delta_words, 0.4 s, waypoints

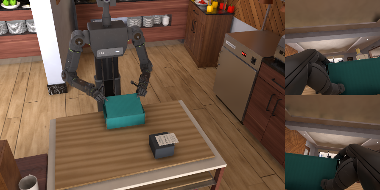R -209 939 1312, 74 40 -54, -5 -77 -64, 26, tips 13 13 104, 13 66 106, 5 36 61, -8 34 54, -18 33 49. L -22 939 1358, -40 39 -83, -35 77 53, 26, tips 14 -13 105, 12 -66 106, 5 -37 60, -8 -34 54, -18 -33 49. Base. Camera 1073, 1 56 83, 100 -2 0

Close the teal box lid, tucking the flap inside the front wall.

R right 1 down 1 away 5 tipaway 12 tipleft 3 open 2t500498500i500501500m500501499l500500499 L left 3 down 1 away 3 tipaway 12 tipleft 3 open 2t500502500i500498500m500500500r500500500l499500499 B500500500
